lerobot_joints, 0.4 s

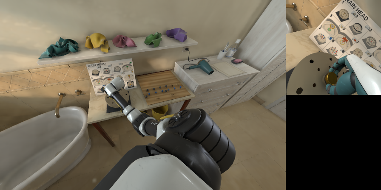R joints 29 7 78 -4 -71 17, 595 -313 949, 0 1 -100, 95 -31 0, 30, tips 15 24 125, 24 69 125, 6 70 126, -10 40 66, -22 39 59. Torso joints 458. Base. Head -47 48. Camera 46 -60 1558, 46 -49 -74, -73 -68 0
{"j1.pos": 28.9, "j2.pos": 7.1, "j3.pos": 77.7, "j4.pos": -3.7, "j5.pos": -70.9, "j6.pos": 16.9, "grip.pos": 31, "thumb_x.pos": 14.9, "thumb_y.pos": 24.2, "thumb_z.pos": 124.6, "index_x.pos": 24.2, "index_y.pos": 69.1, "index_z.pos": 125.4, "middle_x.pos": 6.1, "middle_y.pos": 69.7, "middle_z.pos": 125.6, "ring_x.pos": -9.9, "ring_y.pos": 40.1, "ring_z.pos": 66.1, "little_x.pos": -21.5, "little_y.pos": 39.0, "little_z.pos": 59.4, "t1.pos": 457.8, "forward.pos": 0.0, "left.pos": 0.0, "turn_left.pos": 0.0, "pan.pos": -47.0, "tilt.pos": 48.0}

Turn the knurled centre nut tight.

{"j1.pos": 29.1, "j2.pos": 6.4, "j3.pos": 76.9, "j4.pos": -6.0, "j5.pos": -70.8, "j6.pos": 19.3, "grip.pos": 11, "thumb_x.pos": 17.2, "thumb_y.pos": 53.3, "thumb_z.pos": 114.7, "index_x.pos": 22.2, "index_y.pos": 54.2, "index_z.pos": 120.6, "middle_x.pos": 6.2, "middle_y.pos": 54.5, "middle_z.pos": 119.6, "ring_x.pos": -9.9, "ring_y.pos": 40.1, "ring_z.pos": 63.1, "little_x.pos": -20.5, "little_y.pos": 39.0, "little_z.pos": 56.4, "t1.pos": 457.8, "forward.pos": 0.0, "left.pos": 0.1, "turn_left.pos": 0.0, "pan.pos": -47.0, "tilt.pos": 48.0}
